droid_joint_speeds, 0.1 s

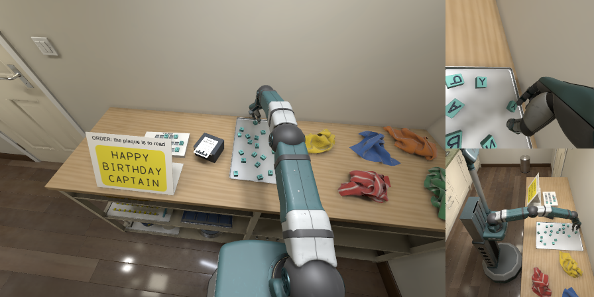R joints -6 71 36 44 -28, 818 78 61, -5 -29 -96, 86 47 -19, 20, tips 15 22 124, 16 72 125, 6 43 74. Torso joints 620. Base. Camera 16 182 747, 63 7 -77, 12 -99 0

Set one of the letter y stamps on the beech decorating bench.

[-0.02, 0.11, -0.05, -0.29, -0.51, 0.79, 0.000, 0.000, 0.000, 0.000, 0.000, 0.000, 0.000, 0.000, 0.000, 0.000, 0.000, 0.000, 0.00]
